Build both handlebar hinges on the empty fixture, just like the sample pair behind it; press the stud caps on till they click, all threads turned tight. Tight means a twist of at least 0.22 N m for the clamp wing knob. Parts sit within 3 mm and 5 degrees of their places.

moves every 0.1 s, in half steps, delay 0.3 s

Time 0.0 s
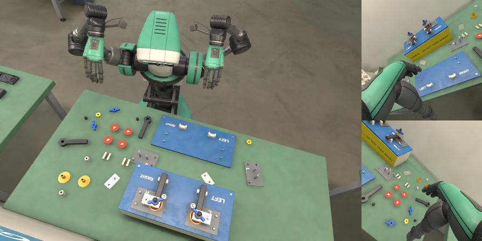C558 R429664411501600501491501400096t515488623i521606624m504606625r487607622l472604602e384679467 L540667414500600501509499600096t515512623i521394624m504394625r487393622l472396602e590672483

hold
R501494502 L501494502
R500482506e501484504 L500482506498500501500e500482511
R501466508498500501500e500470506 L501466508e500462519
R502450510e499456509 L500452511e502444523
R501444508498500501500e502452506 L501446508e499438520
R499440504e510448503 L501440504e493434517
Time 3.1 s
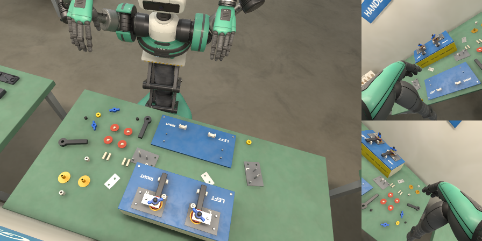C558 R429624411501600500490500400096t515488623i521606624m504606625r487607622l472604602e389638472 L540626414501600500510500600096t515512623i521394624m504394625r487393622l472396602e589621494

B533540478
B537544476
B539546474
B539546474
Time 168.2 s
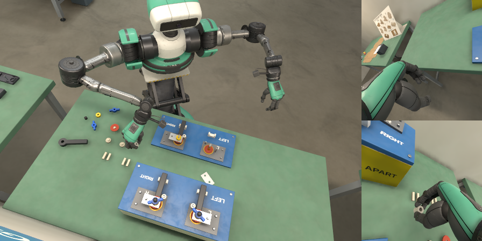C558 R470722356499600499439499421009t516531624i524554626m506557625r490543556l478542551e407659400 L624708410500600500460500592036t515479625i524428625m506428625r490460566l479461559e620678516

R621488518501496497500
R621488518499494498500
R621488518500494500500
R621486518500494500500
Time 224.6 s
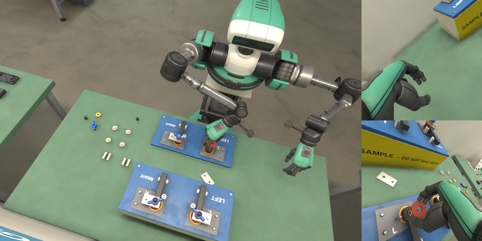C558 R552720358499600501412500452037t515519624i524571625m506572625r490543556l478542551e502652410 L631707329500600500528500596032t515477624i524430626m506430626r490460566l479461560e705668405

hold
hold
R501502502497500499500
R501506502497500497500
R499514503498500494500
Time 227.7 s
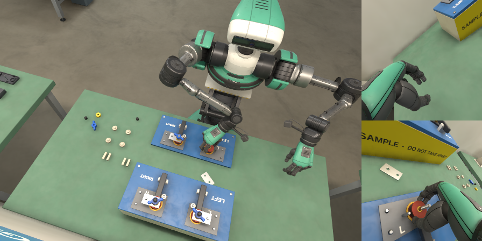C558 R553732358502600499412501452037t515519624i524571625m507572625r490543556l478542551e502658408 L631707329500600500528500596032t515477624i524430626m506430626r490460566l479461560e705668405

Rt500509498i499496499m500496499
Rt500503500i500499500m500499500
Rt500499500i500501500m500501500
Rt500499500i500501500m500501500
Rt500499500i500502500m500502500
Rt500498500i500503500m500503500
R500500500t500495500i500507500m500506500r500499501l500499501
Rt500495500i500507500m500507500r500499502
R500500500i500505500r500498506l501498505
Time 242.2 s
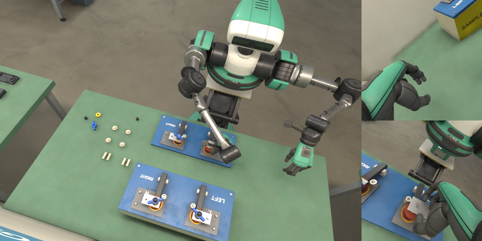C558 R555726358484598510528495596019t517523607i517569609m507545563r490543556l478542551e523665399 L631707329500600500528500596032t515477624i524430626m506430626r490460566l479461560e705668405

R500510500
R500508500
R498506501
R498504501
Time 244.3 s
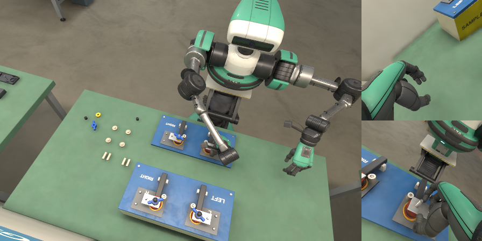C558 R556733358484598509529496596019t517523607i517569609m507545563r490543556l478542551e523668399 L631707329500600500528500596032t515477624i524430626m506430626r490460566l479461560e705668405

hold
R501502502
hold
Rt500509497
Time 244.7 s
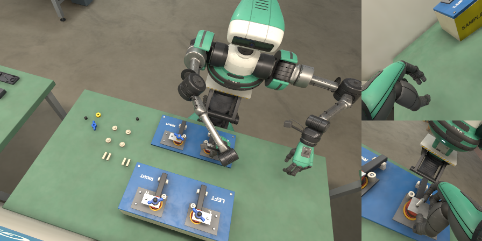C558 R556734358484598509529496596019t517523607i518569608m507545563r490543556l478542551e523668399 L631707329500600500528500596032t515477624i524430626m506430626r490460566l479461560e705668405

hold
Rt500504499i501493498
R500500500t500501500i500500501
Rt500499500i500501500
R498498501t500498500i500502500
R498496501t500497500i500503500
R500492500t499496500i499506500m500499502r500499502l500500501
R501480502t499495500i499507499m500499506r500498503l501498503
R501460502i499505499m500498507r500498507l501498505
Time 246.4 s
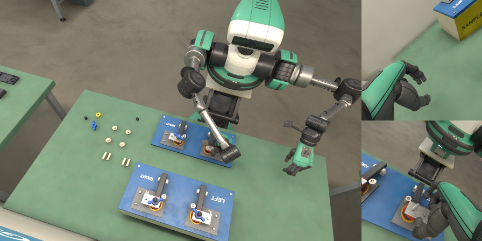C558 R556727358484598509529496596030t516516607i516578608m507544574r490541564l478540558e522665400 L631707329500600500528500596032t515477624i524430626m506430626r490460566l479461560e705668405

Rt499478515i505523513m499538546r500499501l501500501
Rt497479507i507518505m501559535
Rt500487500m502543516r500499501
Rt499493498i503502499m501525501
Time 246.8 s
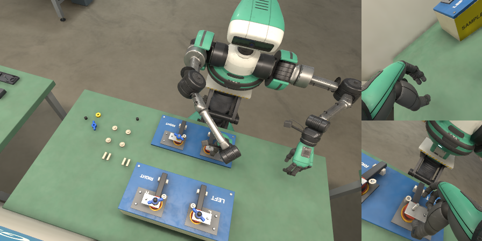C558 R556727358484598509529496596059t517502623i518598625m505555610r490541565l478540559e522665400 L631707329500600500528500596032t515477624i524430626m506430626r490460566l479461560e705668405

Rm500511500r500500501
Rm500507500
hold
hold
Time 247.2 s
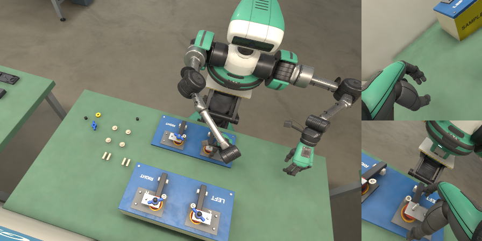C558 R556727358484598509529496596096t515488623i524603625m506604625r490540566l479540559e522665400 L631707329500600500528500596032t515477624i524430626m506430626r490460566l479461560e705668405

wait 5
R481486507499492498500t500512502i500497500m500494500
R459472515499484498500t500517502i500491500m500489500
R424470525499476498500t500516501m500489500l500499500e442458523
R397480533499470498500t500512500i500495498m500489500
R379488537499466496500t500505500i500493499m500489500
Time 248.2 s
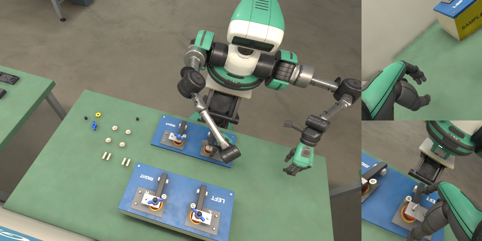C558 R553725359484598508526496597091t515494624i523598627m506603626r490540566l479540559e519662401 L631708329500600500528500596032t515477624i524430626m506430626r490460566l479461560e705668405

R374496539501464496500t500503500i500501500m500498500
R372498540501464496500t501509500i500498501m500499500r500500499
R374498539501464497500t500502500i500498500m500497500r499500500
R374496541501464497500m500495500e427486562
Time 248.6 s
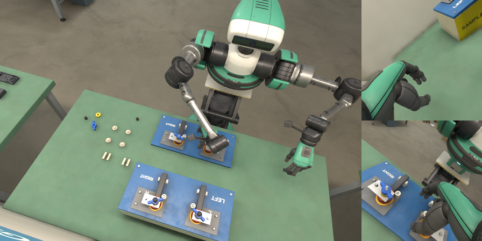C558 R532721366485599503504497600065t515508624i523588625m506588626r490540566l479539559e501655410 L631707329500600500528500596032t515477624i524430626m506430626r490460566l479461560e705667405

R373496542503464497500t500498500m500495500e433488567
R372498540503464497500i500497500e433494575
R371498538501464497500t500503500i500499500e438502576
R371496538502464499500t501511499i500495500m500495499r500500498l500501498e444504580
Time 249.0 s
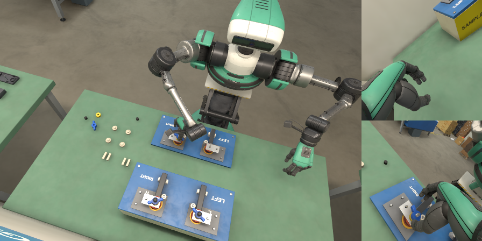C558 R506721374488599499478498597060t515511625i523587626m506585626r490540566l479539559e485652424 L631707329500600500528500596032t515477624i524430626m506430626r490460566l479461560e705668405

R374498539502464499500t500499500i500501500m500499500r501500500l500501500e450508580
R374498539504464499500i500498500m500501500l500500501e455512582
R372496540503464497500r500500501e460516584
R372498540502464499500e465524585
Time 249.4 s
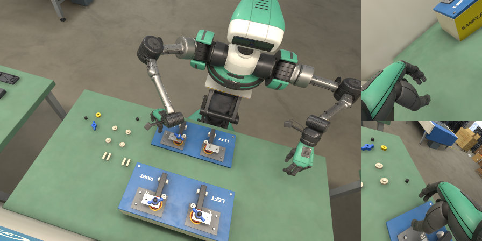C558 R480721382492600497453498588050t516517624i523583626m506581625r490540565l478539558e473653440 L631708329500600500528500596032t515477624i524430626m506430626r490460566l479461560e705668405

R374498539502464499500e468540582
R373498537502464499500e473550578
R372500540504464499500e479554571
R369500539504464499500e484556567
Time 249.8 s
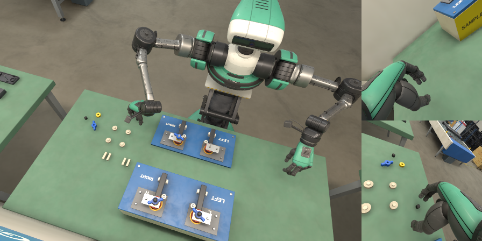C558 R454720390495600497432499573057t515511625i523583626m506583625r490540566l478539560e465659458 L631707329500600500528500596032t515477624i524430626m506430626r490460566l479461560e705667406

R372502540503466501500e491548558
R374516539503466501500e494538549
R383530536503464501500
R412552527504468501500
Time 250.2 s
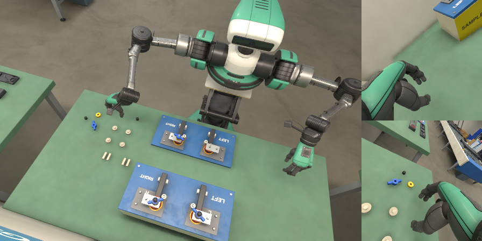C558 R427720399499600498415500553057t515511625i523582626m506583625r490540566l478539560e462669472 L631707329500600500528500596032t515477624i524430626m506430626r490460566l479461560e705668405

R445564518503474501500
R474554509501486502500
R491532503
hold
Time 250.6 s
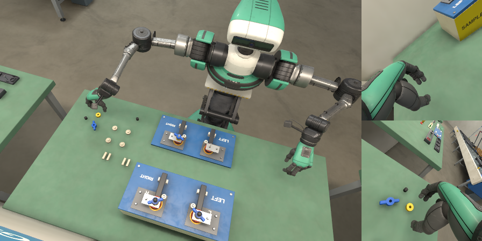C558 R407728405501600500405501531057t515511625i523582626m506583625r490540566l478539560e462674478 L631707329500600500528500596032t515477624i524430626m506430626r490460566l479461560e705668405

R500504500
hold
hold
R500516500t500503500i500498500m500497500
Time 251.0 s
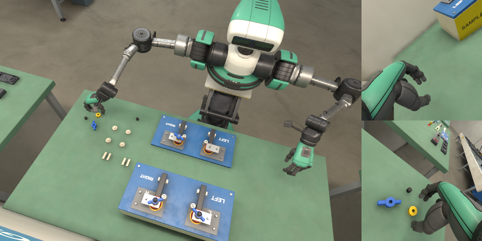C558 R405734406500600500404500528057t515511625i523582626m506583625r490540566l478539560e462675478 L631707329500600500528500596032t515477624i524430626m506430626r490460566l479461560e705668405

R500530500t500505500i500496500m500495500
R500536500t500505500i500496500m500495500
R499532498t500504500i500495500m500495500
R500518500500498500500t500504500i500495500m500495500
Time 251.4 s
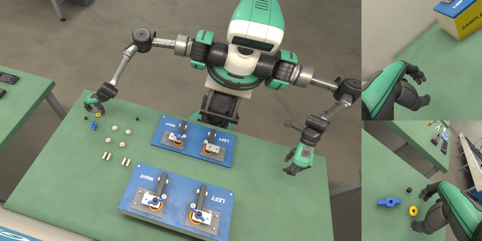C558 R405736406500600500404500528054t515512625i523581626m506581625r490540566l478539560e462675477 L631707329500600500528500596032t515477624i524430626m506430626r490460566l479461560e705668405

Rt500504500i500494500m500495500
Rt500504500i500494500m500495500
R500500500t500504500i500494500m500495500
Rt500504500i500494500m500495500
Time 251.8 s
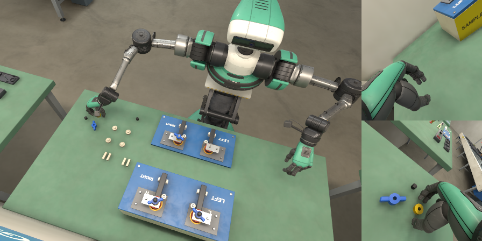C558 R405742406500600501404500527042t515517625i523575626m506574625r490540566l478539560e462676477 L631707329500600500528500596032t515477624i524430626m506430626r490460566l479461560e705668405

Rt500505500i500494500m500495500
Rt500505500i500494500m500495500
Rt500506500i500494500m500495500
Rt500506500i500494500m500495500
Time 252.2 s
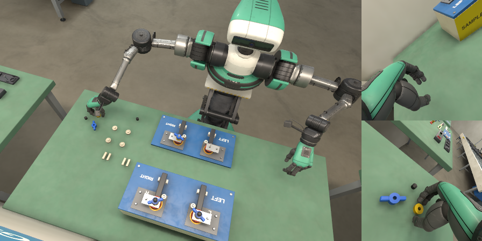C558 R405742406500600500404500527031t515522625i523567626m506568625r490540566l478539560e462675477 L631707329500600500528500596032t515477624i524430626m506430626r490460566l479461560e705668405

Rt500506500i500493500m500495500
Rt500501499i500499499m500495499
Rt500501499m500497500
Rt500509498i499494498m500498499
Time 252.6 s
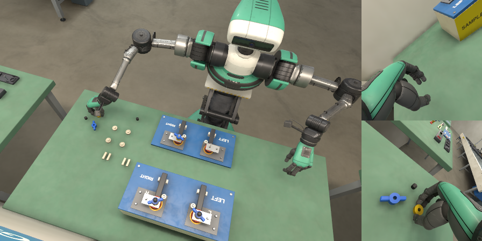C558 R405742406500600500404500527020t515526625i524561626m506562626r490540566l478539560e462675477 L631707329500600500528500596032t515477624i524430626m506430626r490460566l479461560e705668405

Rt501514497i499492498m500497498r500500497l501500498
Rt501513498i499493499m500498499
Rt501511498m500497499r500500497l501501497
R498498501i499493498r500500497
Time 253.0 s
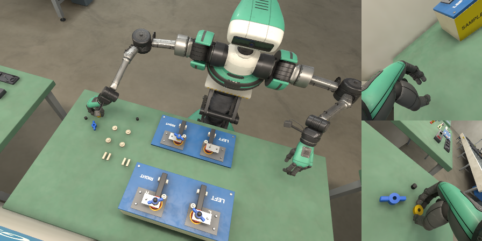C558 R405742406500600500404500527019t515526625i524560626m506560626r490540566l478539560e462675477 L631707329500600500528500596032t515477624i524430626m506430626r490460566l479461560e705668405

R498488501t502512497m500496498r500500497l501500498
R502472499i499492498r500500497l500500498
R518446496500490500500r500500497l500500498
R536428489500478500500l500500498
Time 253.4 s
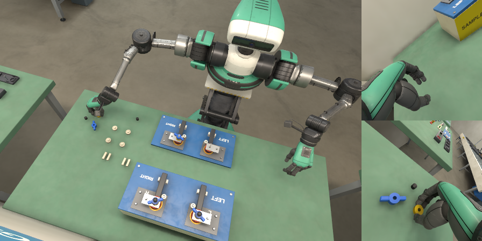C558 R405741406500600500404500527018t514527625i524560626m506560626r490540562l479540556e462675477 L631707329500600500528500596032t515477624i524430626m506430626r490460566l479461560e705668405

R567430480500470500500t502512497r500501498l500501498
R596446472500468500500t502513497i498491497m500495498r500501498l500501498
R611464466500466500500
R619478464502464499500r500501499l500501499
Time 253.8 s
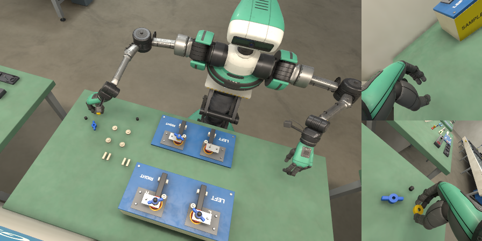C558 R410730404500600500401500517018t515527625i525560627m506560625r490540559l479540553e463677482 L631707329500600500528500596032t515477624i524430626m506430626r490460566l479461560e705668405

R621486463502464499500l500501499
R621488463499466498500
R621490463499466498500r499501499
R622490462501464497500
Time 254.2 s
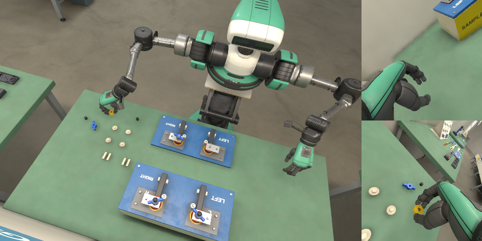C558 R433723397499600500400499492017t515527625i525560627m507560625r490541557l478541552e463677485 L631707329500600500528500596032t515477624i524430626m506430626r490460566l479461560e705668405

R622490462501464497500
R623488464499466498500
R623488464499466498500e499468449
R621490463502464499500e503462444
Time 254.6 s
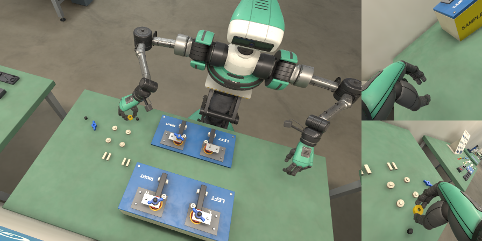C558 R458720389499600500405499468017t515527625i525560627m507560625r490542556l478542551e462675480 L631707329500600500528500596032t515477624i524430626m506430626r490460566l479461560e705668405

R621488463502464499500e507456436
R621490463499466498500t503514497r500501500
R621488463499466498500
R619486464499464498500
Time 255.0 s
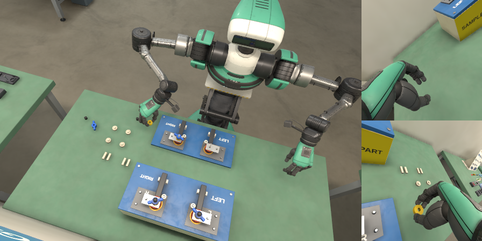C558 R483718381499600500416499445017t515527625i525560627m507560625r489542556l478542551e462667468 L631707329500600500528500596032t515477624i524430626m506430626r490460566l479461560e705667405

R619488466499464498500e529460421
R619486466499466498500
R621486463499466498500
R620488461499464498500
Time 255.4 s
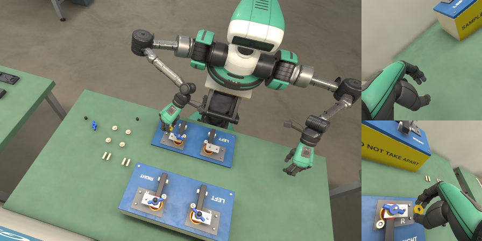C558 R508715373499600500433499426017t516527625i525560627m507560625r490543556l478542551e466659451 L631707329500600500528500596032t515477624i524430626m506430626r490460566l479461560e705667405

R619492464500464500500e555472423
R615496465500466500500
R597510469499470498500
R574522475499476498500
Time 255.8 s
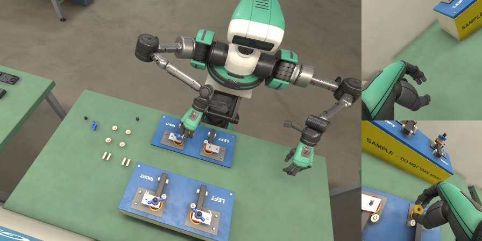C558 R533713365500600500453500412017t516527625i525560627m507560625r490543556l478542551e476653434 L631707329500600500527500596032t515477624i524430626m506430626r490460566l479461560e705667405

R540524488499486498500
R513518495
R499512498
hold
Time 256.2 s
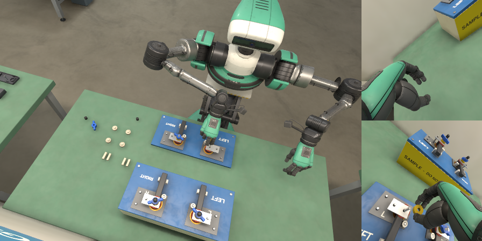C558 R552716359499600501472500404017t516527625i525560627m507560625r490543556l478542551e485653423 L631707329500600500528500596032t515477624i524430626m506430626r490460566l479461560e705668405

hold
hold
R498500501496500495500
R496502499493500488500i497490496m499496498
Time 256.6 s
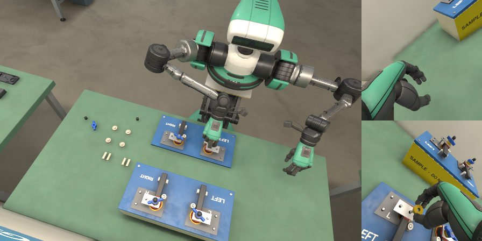C558 R552718359500600500472500404017t516527625i525560627m507560625r490543556l478542551e485653423 L631707329500600500528500596032t515477624i524430626m506430626r490460566l479461560e705668405

R493504498493500488500
R496506499
R500508500499500498500
R502508499
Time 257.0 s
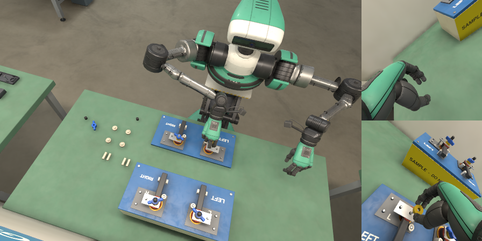C558 R552718358506600497472498404017t516527625i524560626m506559625r490543556l478542551e482655425 L631707329500600500528500596032t515477624i524430626m506430626r490460566l479461560e705668405

R500506500
R500504500
R500506500m501497499
R500508500
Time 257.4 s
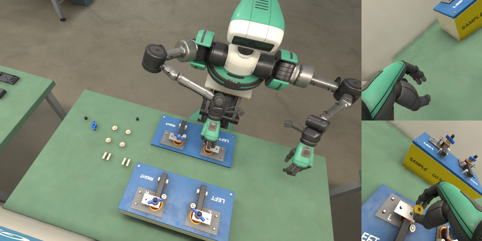C558 R552720358507600496472498404017t516527625i524560626m506559625r490543556l478542551e481656425 L631707329500600500528500596032t515477624i524430626m506430626r490460566l479461560e705668405

R500510500
R501510502
R501510502
R501510502
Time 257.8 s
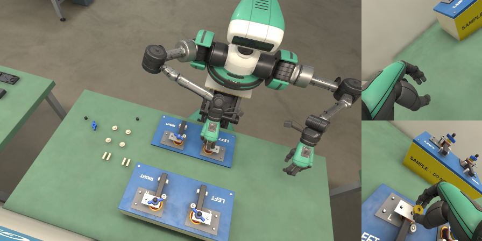C558 R552722358507600496472498404018t516527625i524560626m507559625r490543556l478542551e481657425 L631707329500600500528500596032t515477624i524430626m506430626r490460566l479461560e705668405

R500510500
R500510500
R500510500
R500510500
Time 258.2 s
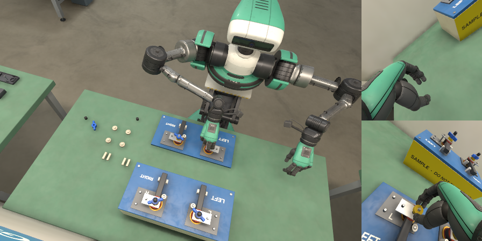C558 R552724358507600496472498404018t516527625i524560626m507560625r490543556l478542551e481658424 L631707329500600500528500596032t515477624i524430626m506430626r490460566l479461560e705668405

R500510500
R500510500t501514496i499491497
R500510500
R500510500
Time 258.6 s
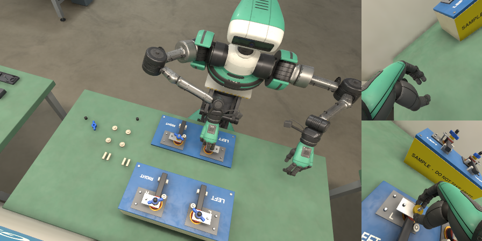C558 R552726358507600496472498404018t516527625i524560626m507560625r490543556l478542551e482659424 L631707329500600500528500596032t515477624i524430626m506430626r490460566l479461560e705668405

R500508500
R500506500
R500504500
hold
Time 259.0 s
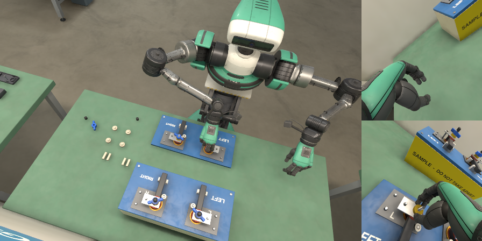C558 R552728358507600496472498404017t515527625i525560626m507560625r490543556l478542551e482660423 L631707329500600500528500596032t515477624i524430626m506430626r490460566l479461560e705668405

hold
Rt501507499i499495499m500498500
R499500503t500500501i500499500m500499500
R499496503t500499500i500501500m500501500
R500492500t500499500i500502500m500502500
R500478500t500499499i500502499m500503499
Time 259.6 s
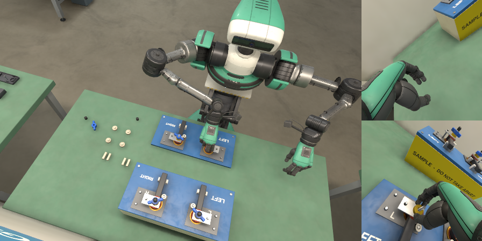C558 R552729358507600496472498404018t515527625i525560626m507560625r490543556l478542551e482660423 L631707329500600500528500596032t515477624i524430626m506430626r490460566l479461560e705668405

R494464502500502500500t500498500i500503500m500503500
R465456508500508500500t500493499i499510499m500509500r500498503l501498502e482478532
R429460515501514502500t500489499i499515499m500514500r500497504l500499503
R400472519501518502500t500487499i499516499m500516500r500498506l501498505
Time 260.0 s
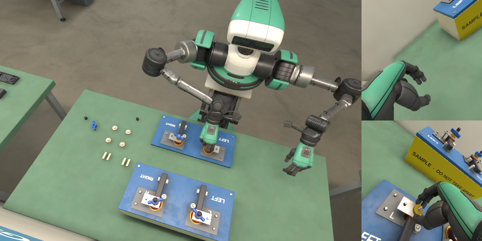C558 R552726358507600496472498404023t515525625i525562626m507562625r490543556l478542551e481659425 L631707329500600500528500596032t515477624i524430626m506430626r490460566l479461560e705668405

R385488522503522501500t500492500
R381498524503522501500t500497500r500499503l500500502
R381500524501522502500r500500502l500500502
R381500524501522502500r500500502
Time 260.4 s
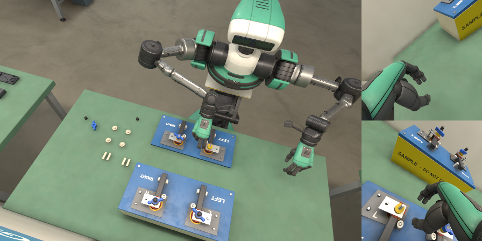C558 R536719361506600496462498407051t515513624i524579625m507579625r490540562l478540555e472658438 L631707329500600500528500596032t515477624i524430626m506430626r490460566l479461560e705667406

R381500524501522502500r500500502l501499502
R381502524503522501500r500500502l501500502
R380502522503522503500
R380500522503522503500
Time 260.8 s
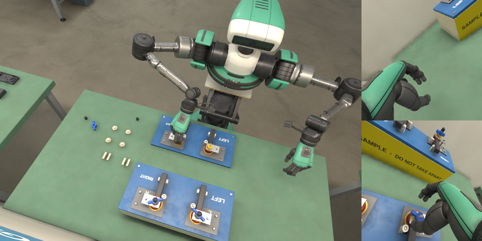C558 R511719367505600496448499415055t515511624i524582625m507581625r490540565l478539558e464665457 L631707329500600500528500596032t515477624i524430626m506430626r490460566l479461560e705667406

R380500522501522502500
R381500524501522502500
R381500524501522502500
R383500523503522501500
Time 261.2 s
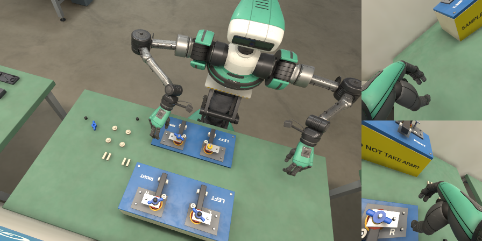C558 R486719372503600497435500424055t515511624i524582625m507581625r490540566l479539560e462671471 L631707329500600500528500596032t515477624i524430626m506430626r490460566l479461560e705667406

R382502521503522501500
R380500522503520501500
R381500524501520504500
R381500524501522504500
